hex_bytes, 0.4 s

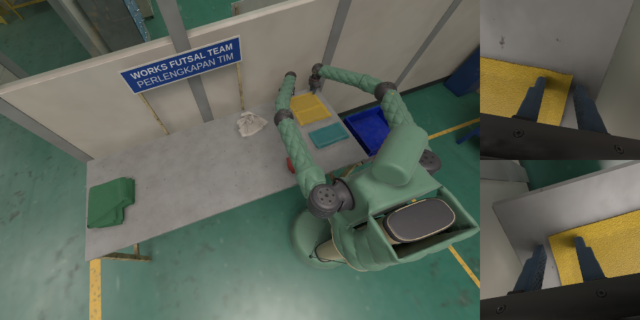R 489 1337 1324, 1 100 -6, 29 -6 -95, 38. L 278 1336 1259, 1 100 -5, -30 5 95, 38. Base. Camera 2160, -8 88 46, 100 9 0

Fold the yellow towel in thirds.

7F480688A800800800A6E7FF7FC88C8077FC7E6A7F800800800
